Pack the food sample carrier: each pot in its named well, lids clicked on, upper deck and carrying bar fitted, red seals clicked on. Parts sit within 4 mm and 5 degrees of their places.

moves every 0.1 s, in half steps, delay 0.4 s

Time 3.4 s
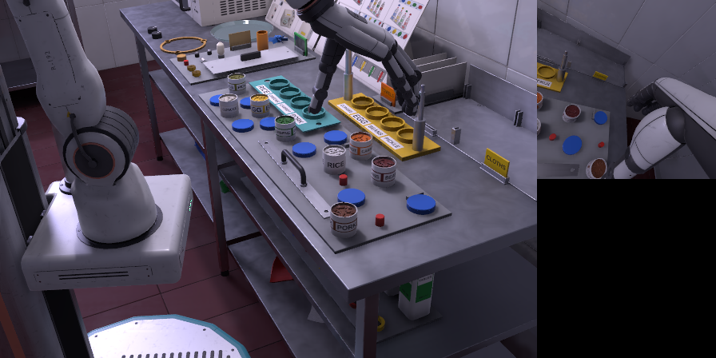C532 R534615497500600500600500501136t521485675i530648677m506649678r482650673l460647646e398539493

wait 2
Ri501500500m501500500r500485502l500497502
Ri503500500m502500500r501441491l502469509
Rm503500500r502417458l509424494
Ri502501500r503433425l510416454
Rr502472437l506449436
Rr501496469l501488453
R500500500r501500493l500501483
Ri501499500r501500497l501501493
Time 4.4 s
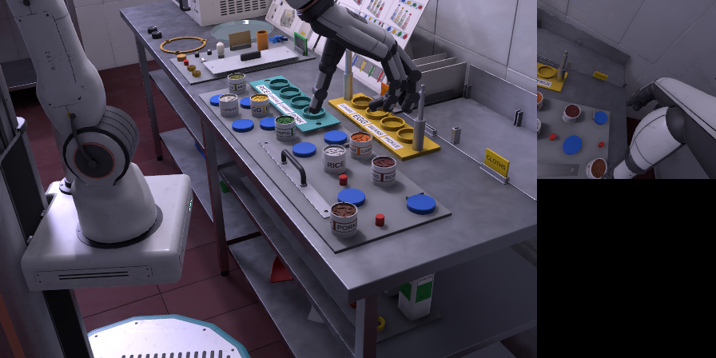C532 R534615497500600500600500501136t521485675i533649677m509649678r484561627l468567635e398539493

R493498510500498500500t500506502i501494501m500494500r500500498l501501495
R480496529500496500500t500511501i500490500m500488500
R468498555500492500500t500511501i500494499m500488500
R456506578500490500500t500511500i500496498m500488500
R448512588500488500500t500511500i500493499m500488500
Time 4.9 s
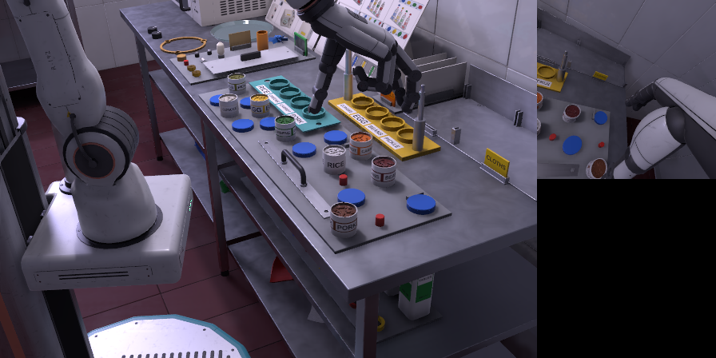C532 R534615497500600500600500501136t521484675i533644678m509649678r486557595l470555587e398539493

R446516590502488501500t500511500i500489500m500488500
R448516590502488501500t500511500i500489500m500488500
R447518592501486503500t500511500i500488500m500488500
R450516591503486503500t500510500i500489500m500488500
R450518591504488501500t500509500i500489500m500488500
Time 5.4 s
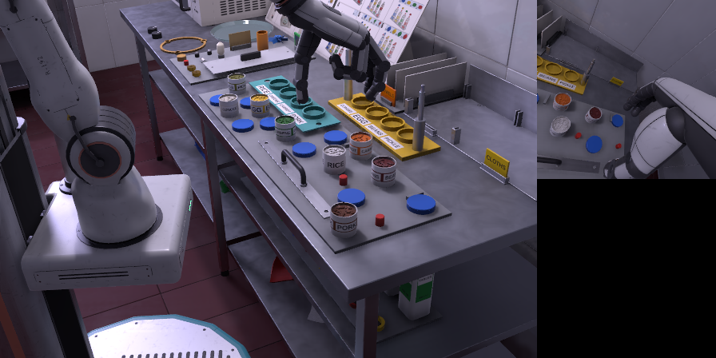C532 R523617518501600499599499510100t522505677i533628678m509626678r486557594l470555585e389542487

R448516590504488501500t500509500i500490500m500495500
R448518590503486503500t500509500i500495500m500496500
R450518591503486503500t500503500i500496500
R447518592501488503500t500503500
R448518590502488501500t500507499i500494499m500496499r500500498l500500499
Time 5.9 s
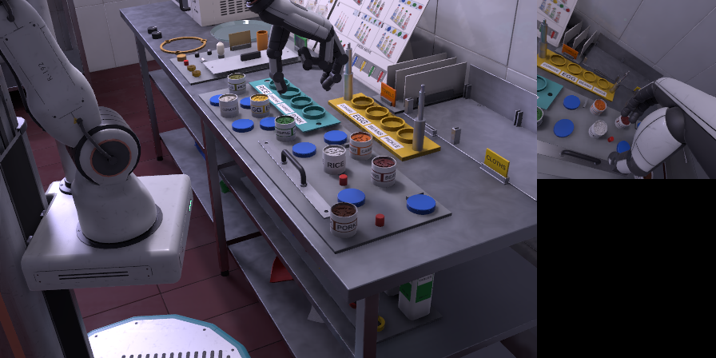C532 R509621543501600499598499522066t522521677i533610678m509608678r486557594l470555585e390543477

R450516591504488501500t500501500i501500500m500499500r500501500l501500500
R450516591503486503500t500499500i500501500r500500501
R448518590503486503500r500500501
R448518590503488503500m500501500
R450516591504488501500
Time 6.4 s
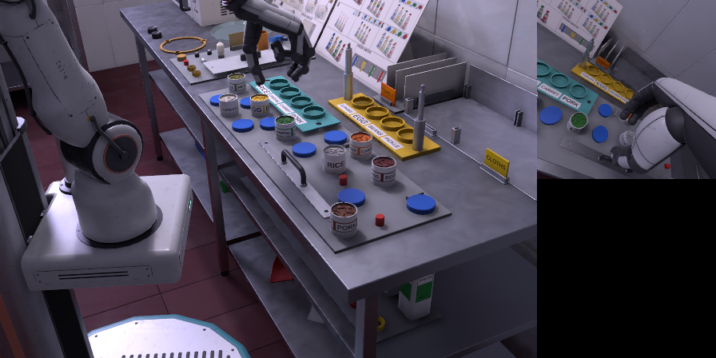C532 R495626568501600499595499532053t522529676i534604678m509605677r486557593l470555584e400541475

R450518591504486501500
R450518589503486503500
R450516589501488503500
R450516591502488501500
R451516587504488501500
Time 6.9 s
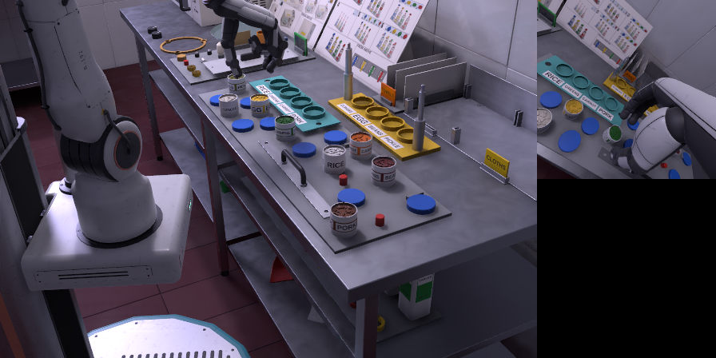C532 R481631593501600499590499544058t521527677i533606678m509606678r486557594l470555585e411538484

R452516583503488503500
R460512571503490503500
R473508552504492501500
R485504529
hold
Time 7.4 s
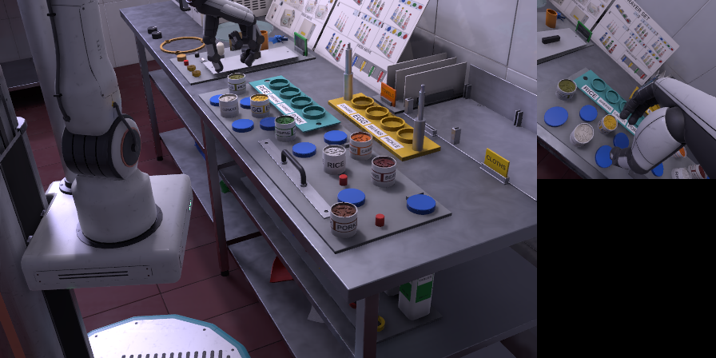C532 R467636617501600499585500553058t521527677i533606678m509606678r486557594l470555585e417538501

hold
hold
hold
hold
R501498496
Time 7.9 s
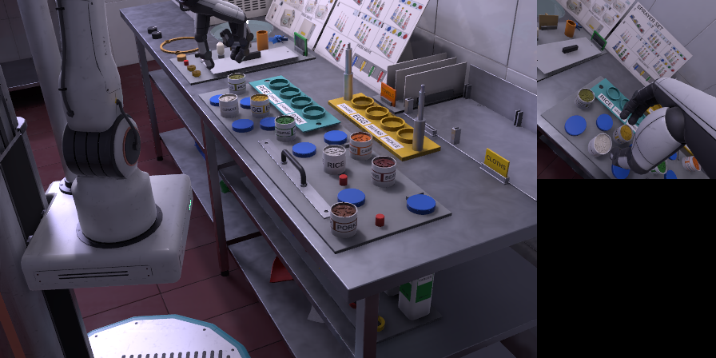C532 R463637625500600500583500556058t521527677i533606678m509606678r486557594l470555585e417539506

hold
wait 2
R501504498
R501516498e501518503
R501532498e501536503
R501546498e501544503
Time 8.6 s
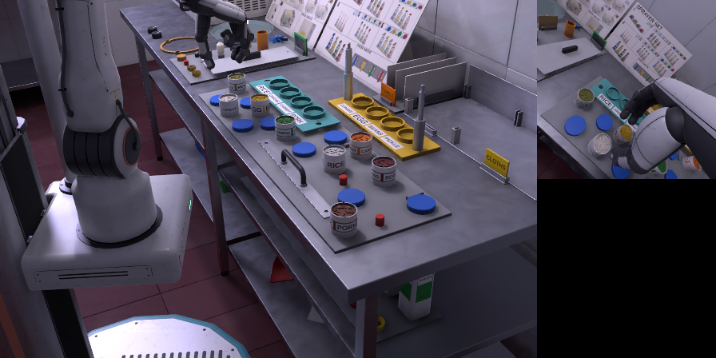C532 R463637625500600500583500556058t521527677i533606678m509606678r486557594l470555585e417539506

R501550498e501542504
R499546497e501542504
R501540498e499542502
R501536498e500542500
R501536498e500542500
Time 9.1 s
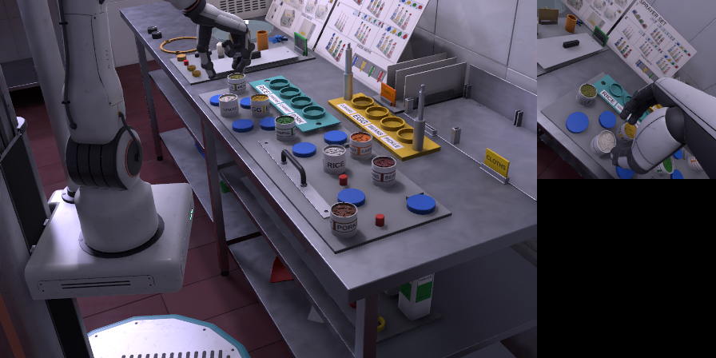C532 R463647625500600500583500556058t521527677i533606678m509606678r486557594l470555585e417547506

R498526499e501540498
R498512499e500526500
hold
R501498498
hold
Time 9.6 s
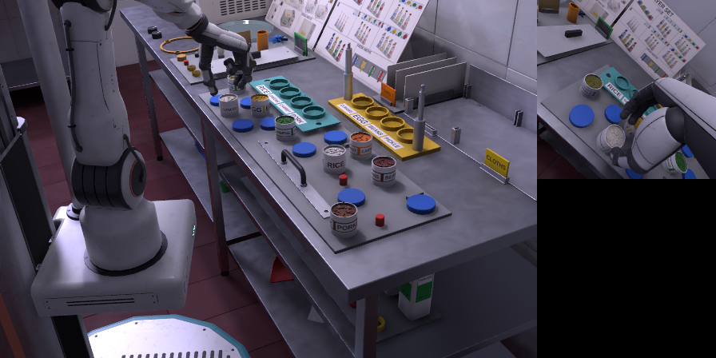C532 R463657625500600500583500556058t521527677i533606678m509606678r486557594l470555585e417558506

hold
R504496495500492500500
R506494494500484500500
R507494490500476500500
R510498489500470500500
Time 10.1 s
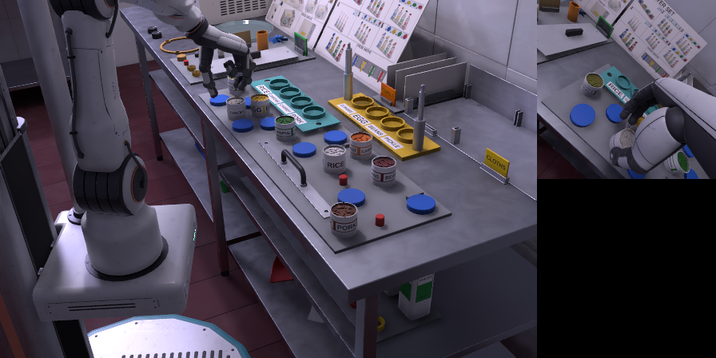C532 R463657625500600500583500556058t521527677i533606678m509606678r486557594l470555585e417559506

R510500489500468500500
R510500489502468501500
R510500489502466501500
R513502487500466500500
R512502489500468500500
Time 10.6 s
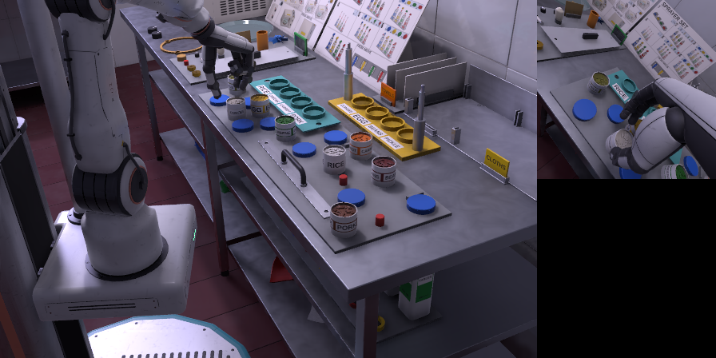C532 R465657623500600499567500574058t521527677i533606678m509606678r486557594l470555585e417559502

R510502489501472503500
R507500492501480503500
R506500494502486501500
hold
hold
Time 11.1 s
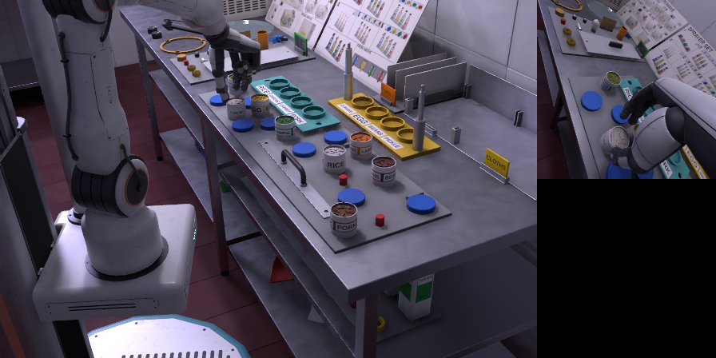C532 R468658620500600499542501591058t521527677i533606678m509606678r486557594l470555585e418559499

hold
hold
R499516497
R499532497t500503500i500497500m500497500
R499538497t500504500i500499500m500499500r500500499
R499532497t500509499i500496500m500496499r500500497l500501497
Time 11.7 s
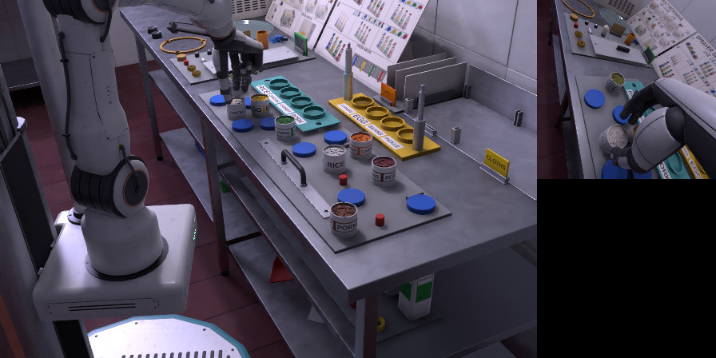C532 R469658620500600500536500593058t521527677i533606678m509606678r486557594l470555585e418559499

R499518497t500502500i500499500m500499500r500500499l500500499
R501506498t500498500r500500501l500500501
hold
R501498498500498500500t500502500i500497500m500498500
R499498497t500504500i500495500m500495500
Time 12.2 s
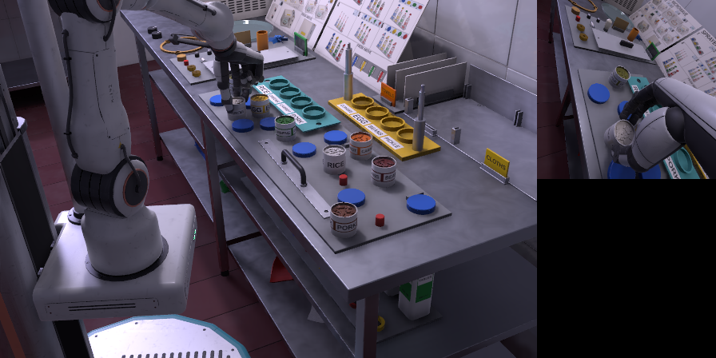C532 R468666620500600500536500593048t522533676i533602678m509603677r486557592l470556583e419559502

Rt500504500
Rt499500500i501500500m501500500
Rt500507499i500498499m500498499r500500498l500500498
Rt501514497i499494498m500495498r500500496l501500496
Rt502517496i499492498m500492497r500500496l501501496
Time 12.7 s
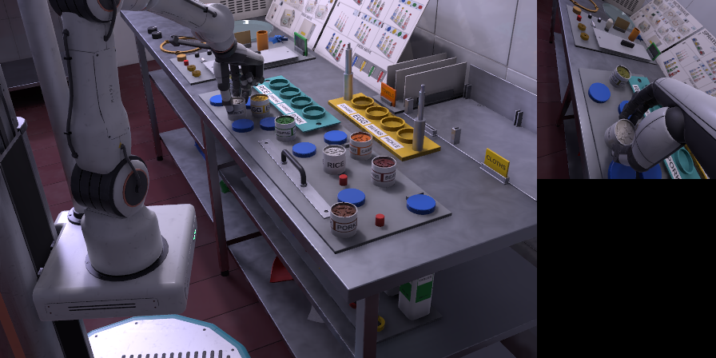C532 R468666620500600500536500593046t521532677i533600678m509600678r486557594l470556585e419559502

R500488500r500500496l501501496
R500476500t501516497i499491499m500492498r500500496l501501496
R501456498r500501496
R501438498r500501496l500501497
R507416498500502500500t502516497r500501496l500501497
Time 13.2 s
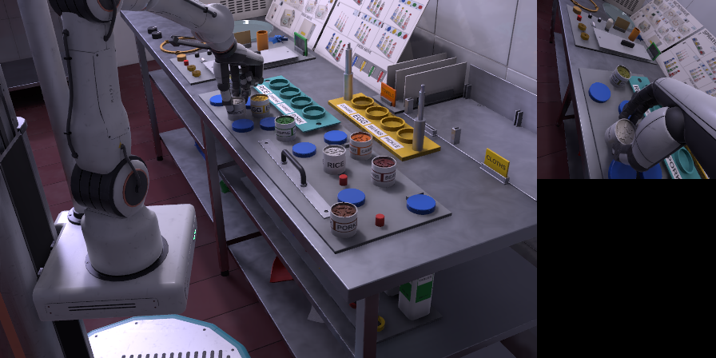C532 R468666620500600500536500593043t522535676i534599677m509600677r486557589l470557580e419559502

R520412498500506500500
R552434496500514500500r499501497l500501497
R582468495499520502500
R599496494499524502500r499502498l500501498
R601510493498526499500
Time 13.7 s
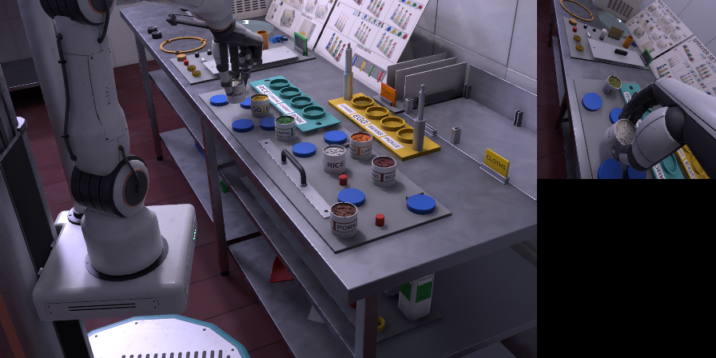C532 R470648620500600501538499593043t521534676i534599678m509600678r486558583l470558575e417558497

R604516491499528497500
R603516493501528498500r500502499
R603516493501526498500
R601516493501526496500
R604516496499528496500
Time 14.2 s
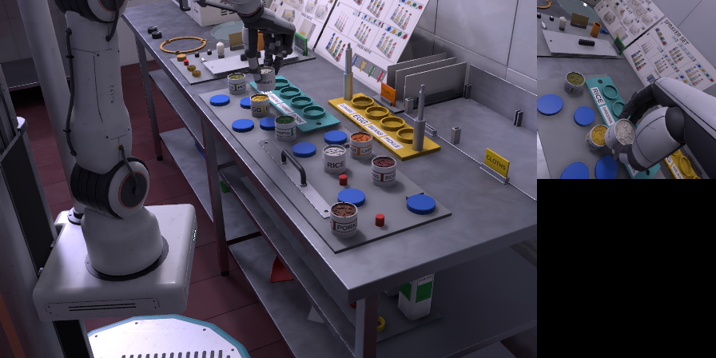C532 R495646618499600500557501582043t522534676i534599678m509600678r486560580l469559572e423560505

R603516499499528497500
R601516507501528498500
R600516515501528496500
R598514523499528496500
R593516530499526496500
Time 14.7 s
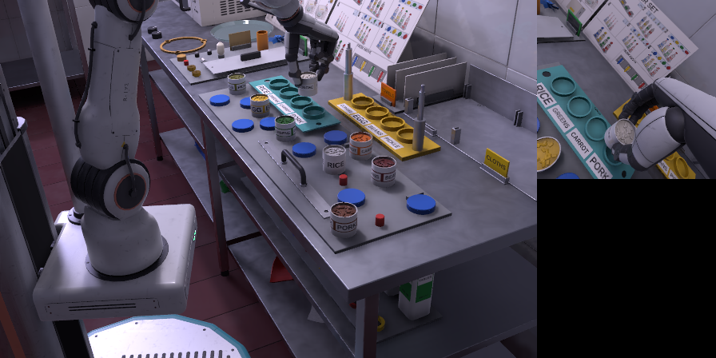C532 R523651617498600500576502565043t522534676i534599678m509600678r486561580l469559572e435564516

R584518531501524496500
R571522529501520496500
R544522518501512496500
R524522510501506496500
R510514503501504496500
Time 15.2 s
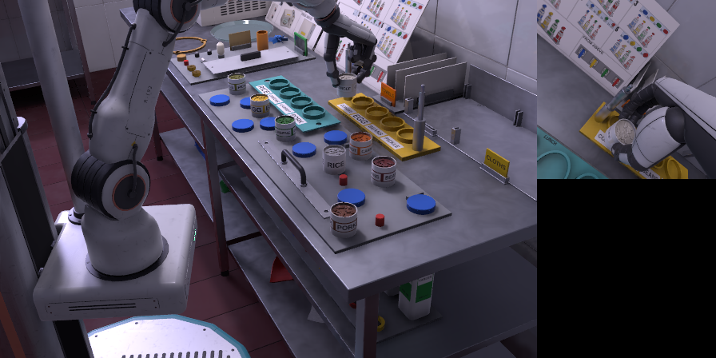C532 R548656624498600500589502545043t522534676i534599678m509600678r486561580l469559572e451575531

hold
hold
R499496497
Rt503516496
hold
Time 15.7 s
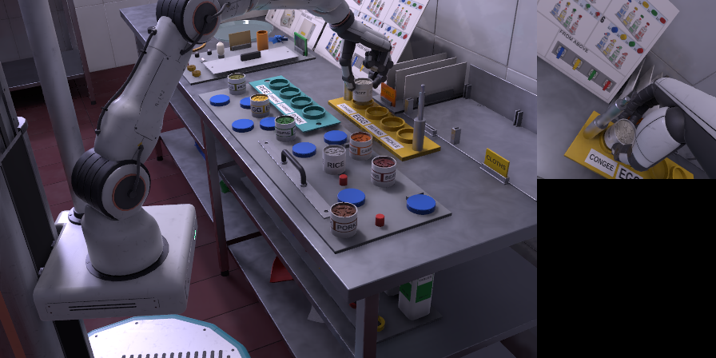C532 R555661627499600500592501539043t522534676i534599678m509600678r486561580l469559572e455581535

hold
R497496497
hold
hold
hold
